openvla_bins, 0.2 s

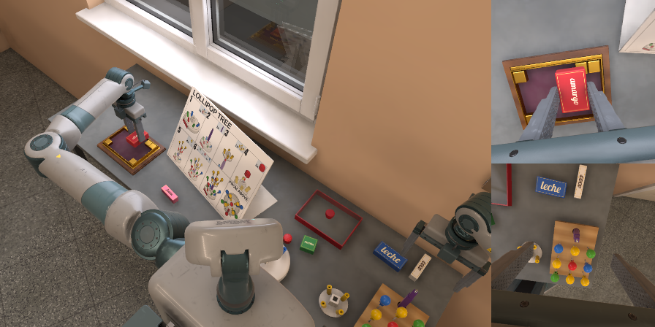R 450 254 981, -1 60 80, 76 52 -39, 128. L -403 -107 1494, 0 61 79, 76 51 -39, 46. Base. Camera 1208, 1 -61 -80

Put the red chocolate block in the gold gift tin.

128 128 128 128 128 128 255 126 130 132 128 128 128 64 128 128 128
